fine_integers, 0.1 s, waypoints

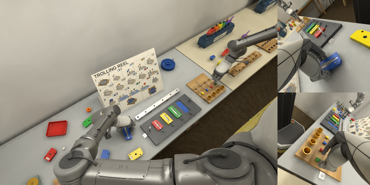R 425 -452 56, 0 0 -100, 0 100 0, 11, tips 15 31 134, 17 70 135, 7 47 80, -11 44 71. L 518 246 20, 0 1 -100, 28 96 1, 35, tips 14 -24 134, 26 -75 135, 8 -75 135, -11 -47 60. Base. Camera 157 421 952, 47 -35 -81, -60 -80 -1
42479,-45203,5646,60,-31403,-28,1133,1530,3086,13430,1657,6969,13517,685,4709,8041,-1061,4369,7129,51835,24580,1953,-4445,-31100,-92,3461,1427,-2418,13366,2580,-7481,13502,760,-7516,13514,-1060,-4674,6032,0,0,0

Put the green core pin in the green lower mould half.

42475,-45228,5631,104,-31359,-24,1159,1512,3077,13430,1610,7037,13532,654,4711,7998,-1061,4385,7142,51833,24559,1995,-4593,-31106,34,2092,1027,-4918,12666,2511,-6378,13245,655,-6485,13176,-1060,-4682,6034,-1,-62,0
